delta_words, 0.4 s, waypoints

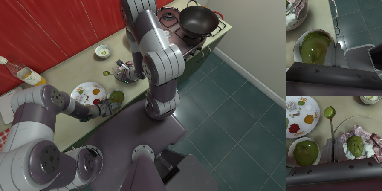R -144 660 384, -62 73 29, 30 -12 95, 9. L -161 737 223, 60 68 43, 33 27 -90, 4. Camera 791, 0 93 36, 100 0 0

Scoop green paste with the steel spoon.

R left 43 away 71 tipaway 6 cw 14 tipright 4 close 9 L right 0 tipaway 0 open 1
